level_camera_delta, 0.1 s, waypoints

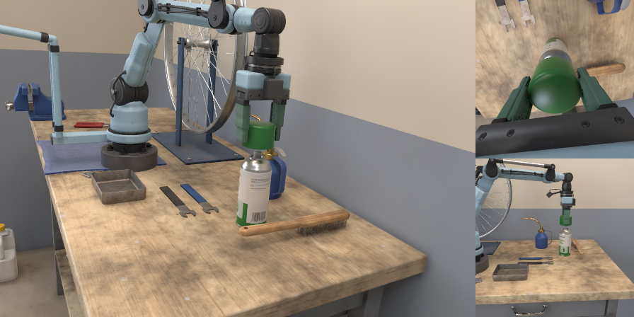R 56 195 796, 0 100 0, 88 0 48, 65. Camera 391, 2 30 95, 100 -7 0

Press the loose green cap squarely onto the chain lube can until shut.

R500533500500500500490
